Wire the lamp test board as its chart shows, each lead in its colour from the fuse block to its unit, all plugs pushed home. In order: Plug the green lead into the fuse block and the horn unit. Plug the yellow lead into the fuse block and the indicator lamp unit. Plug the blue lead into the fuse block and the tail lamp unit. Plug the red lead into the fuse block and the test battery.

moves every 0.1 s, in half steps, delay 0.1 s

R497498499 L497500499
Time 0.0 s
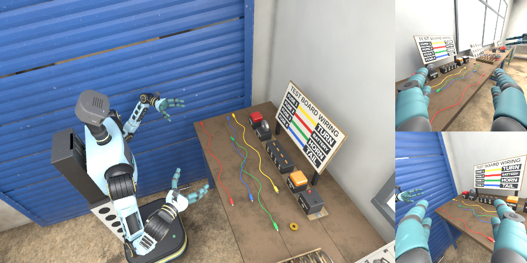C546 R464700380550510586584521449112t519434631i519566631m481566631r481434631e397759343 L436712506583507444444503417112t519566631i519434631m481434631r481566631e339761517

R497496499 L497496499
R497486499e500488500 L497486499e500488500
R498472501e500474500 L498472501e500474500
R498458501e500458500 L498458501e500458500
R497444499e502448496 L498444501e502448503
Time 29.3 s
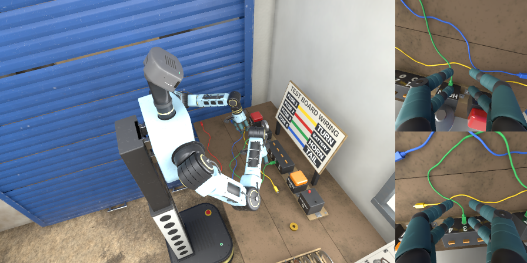C546 R543755439517598510489492599026t518479631i519521631m481521631r481479631e513715361 L526755502523597497451515586026t519521631i519479631m481479631r481521631e439706520

R483506466540568474500 L464508546511432455500e391500499
R489508465542570478500 L468510553505430453500
R497504463544572484500 L470508564497426455500
R502502460542576492500 L473504573488422459500
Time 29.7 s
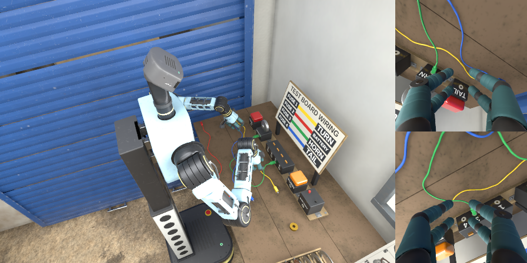C546 R541756434535591521523470592026t518479631i519521631m481521631r481479631e502720350 L521756510544589514427527562026t519521631i519479631m481479631r481521631e422706519

R508500458540578502500 L476504586478418466500
R516504456537580511500 L482504596470416476500
R525510455533580518500 L489512604464416486500
R532522456527580523500 L496520609461418497500
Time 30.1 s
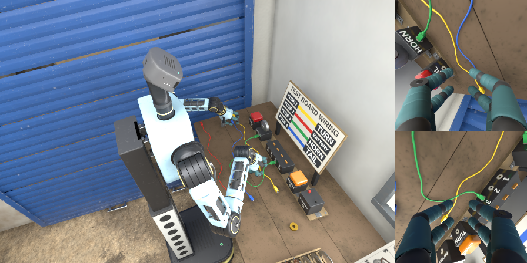C546 R544756427541588524560454566026t518479631i519521631m481521631r481479631e492722345 L518757525549584523413545520026t519521631i519479631m481479631r481521631e415707516

R536530458521574525500 L500528604461426504500
R533536462517564525500 L506532594464436509500
R530534468512552521500 L508532577471448510500
R523530475507538517500 L507528556478460510500
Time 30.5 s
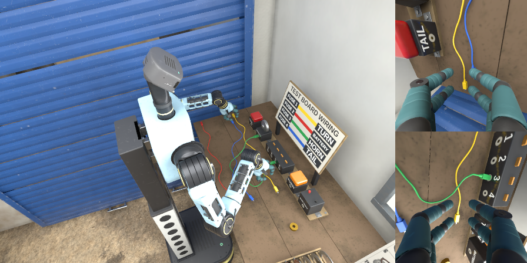C546 R550761422536591519585459533026t518479631i519521631m481521631r481479631e488724348 L519763541538590521412542478026t519521631i519479631m481479631r481521631e423711514

R515522482504526511500 L503518537486474508500
hold
L500502507
hold
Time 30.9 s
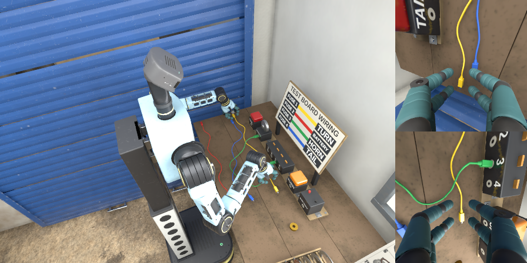C546 R552764420534593517590463523026t518479631i519521631m481521631r481479631e487725350 L519765546533593519414537466026t519521631i519479631m481479631r481521631e427712514

hold
hold
R502502496498500504500 L501502502499500505500
R509506495496500509500 L503504505496500509500
R513508495493500516500 L506506510491500517500
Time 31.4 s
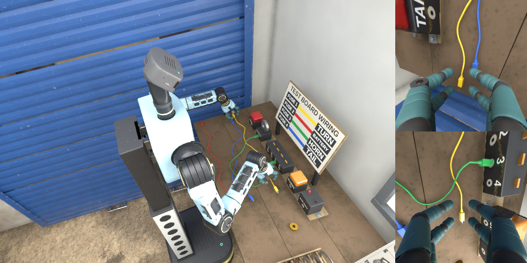C546 R552764419533593516591464523026t518479631i519521631m481521631r481479631e488724351 L519765546531593519413536465026t519521631i519479631m481479631r481521631e429712514

R518512492490500522500 L509510516487500521500
R524516490487498529500 L514514520484500528500
R528522488483498535500 L516518523481500532500
R530526487483498538500 L516520523481500534500
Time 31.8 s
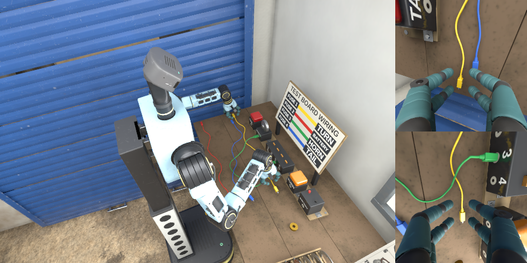C546 R555767418521597510594477525026t518479631i519521631m481521631r481479631e495723356 L521768549520597512410523463026t519521631i519479631m481479631r481521631e440710516

R528530488483500535500 L515524521481500534500
R520536491487500529500 L510530517486500527500
R512542493492500518500 L506536510490500519500
R506540494 L500536504
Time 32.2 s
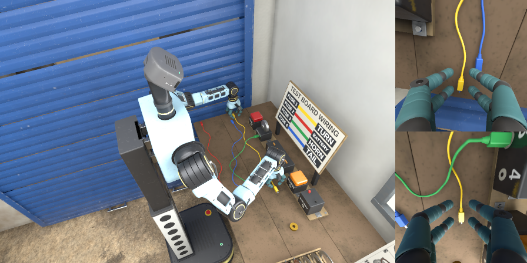C546 R559772417503600501596497527026t518479631i519521631m481521631r481479631e503721363 L523773552503600501408503462026t519521631i519479631m481479631r481521631e455705516

R501532495 L497530499
R499520498 L498520497
hold
R499504498500500500500
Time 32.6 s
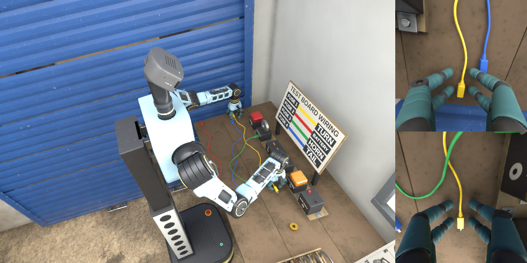C546 R559777416500600500596500527026t518479631i519521631m481521631r481479631e503720364 L523777553499600500407500462026t519521631i519479631m481479631r481521631e458705515

hold
L499502498
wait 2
Rt500505500i500495500m500495500r500505500 Lt500495500i500504500m500505500r500495500
hold
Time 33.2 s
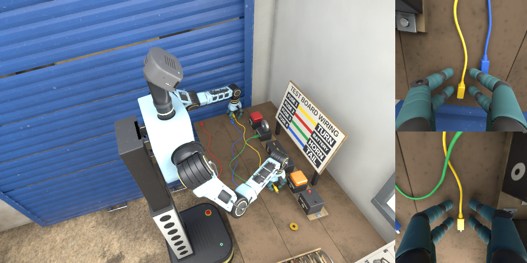C546 R559778416500600500596500527026t518479631i519521631m481521631r481479631e503720364 L523777553500600500408500462026t519521631i519479631m481479631r481521631e459705515

Ri500495500m500495500r500505500 Lt500495500i500505500m500505500r500495500
Rt500505500i500495500m500495500r500505500 Lt500495500i500505500m500505500r500495500
Rt500505500i500495500m500495500r500505500 Lt500495500i500505500m500505500r500495500
Rt500505500i500495500m500495500r500505500 Lt500495500i500505500m500505500r500495500
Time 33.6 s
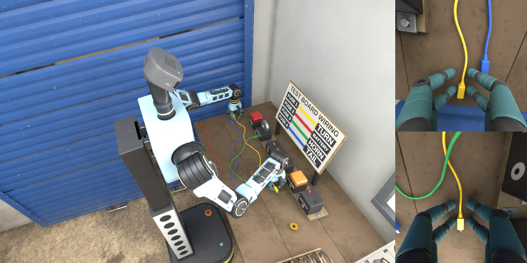C546 R559778416500600500596500527014t518485631i519515631m481516631r481484631e503720364 L523777553500600500407500462017t519516631i519483631m481485631r481516631e459705515

Rt500505500i500495500m500495500r500505500 Lt500495500i500505500m500505500r500495500
Rt500505500i500495500m500494500r500505500 Lt500495500i500505500m500501500r500499500
Rt500505500i500495500m500499500r500501500 Lt500494500i500505500
Rt500505500i500495500r500500499 Lt500494499i500505500m500500499
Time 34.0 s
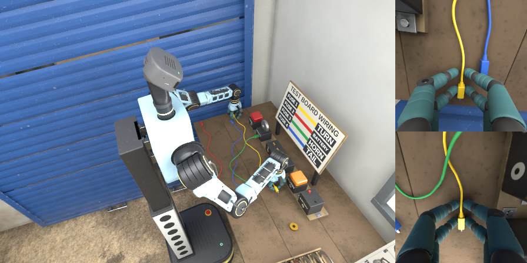C546 R559777416500600500596500527002t518491631i519510631m481513632r481487632e503720364 L523777553499600500407500462006t519510631i519489631m481487632r481514632e459705515

Rt500505500i500495500 Lt500494499i500505500
Rt500506499i500494499 Lt500494500i500505500
Rt500507499i500493499 Li500506500
Rt500507496i500489495m500490496r500509497 Lt500497499i500503499m500502500r500497499
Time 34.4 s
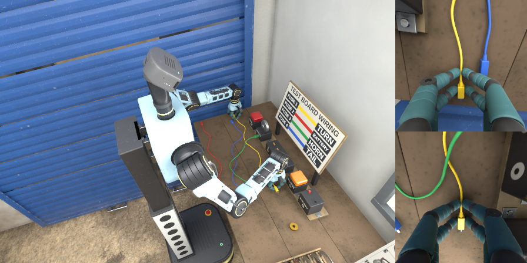C546 R559777416500600500596500527000t518493632i519509632m481514632r481486631e503720364 L523777553499600500407500462000t519508632i519491632m481486631r481514632e459705515

Rt500517491i500475486m500475488r500524489 Lt500487493i500518490m500517493r500481492
Rt500525483i500463473m500464477r500535478 Lt500478487i500532480m500530484r500468483
R497502499t500527482i500461470m500462474r500537475 L497502499500502500500t500472482i500539471m500538475r500462474
R495490499500498500500 L494488497502504499500
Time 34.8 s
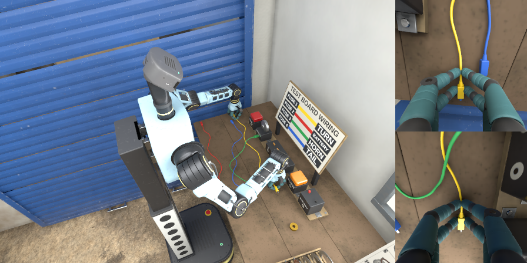C546 R559777416500600500596500527000t518495631i519507632m481511631r481489631e503720364 L523777553499600500407499462000t519507632i519492631m481488631r481511631e459705515

R491476496500494500500i500462471 L489468493501508497500
R485454495499488498500 L483440482505518493500
R477436492501480497500 L475418468508530486500
R470420488502466492500 L470410448515544478500
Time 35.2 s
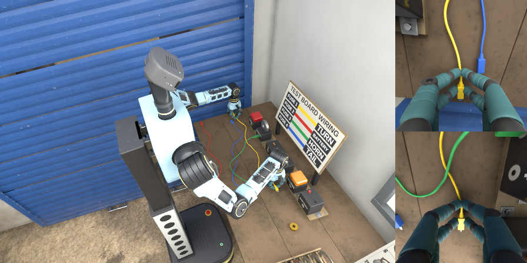C546 R558773416500600500595500530000t519495631i519507632m481511631r481489631e502721362 L522772552502600501405502468000t518506631i519493631m481488631r481511631e450707517

R462410483503452489500 L468412429521556469500i500537472
R457412479503440485500 L471424415528564465500
R456420477502432483500 L474436404534570464500
R460434475503426482500 L482448390538572466500
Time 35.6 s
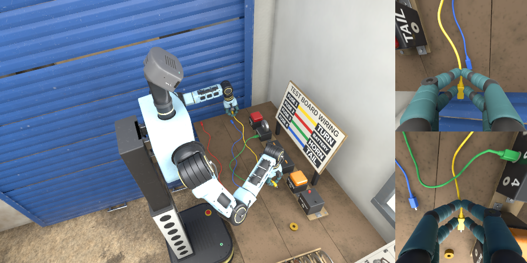C546 R553760414507600503584493553000t519495631i519507631m481511631r481489631e501721353 L518759542520597512402520498000t519506631i519493631m481488631r481511631e429707520

R466446473504424484500 L489458374538576471500
R471458470508422486500 L501468354538578478500
R476468470511424487500 L508476338538580485500
R482478469515424489500 L516484329535578493500
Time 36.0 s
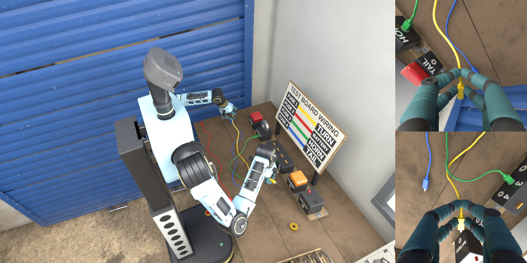C546 R548751410514598510555484582000t519495631i519507631m481511631r481489631e500718341 L517753523540589520414529542000t519506631i519493631m481488631r481511631e419705520

R489488469517424490500 L524492326531576501500
R494498469520426491500 L531500327526572508500
R499512470522426490500i500463472 L538508330523570516500
R509534472519428489500 L545522335518566527500
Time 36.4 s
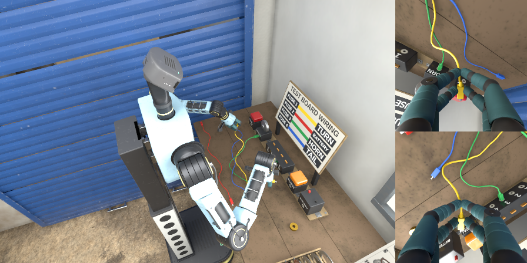C546 R546749406512596525516473595000t518495631i519506631m481511631r481489631e499713328 L522752496547587517438518577000t519506631i519493631m481488631r481511631e428711515

R523558475516432488500 L552538343512560537500
R537578483510444494500 L560554365502550547500
R552588493504460502500 L567564389496540556500
R557580502498474508500 L571566424491528556500
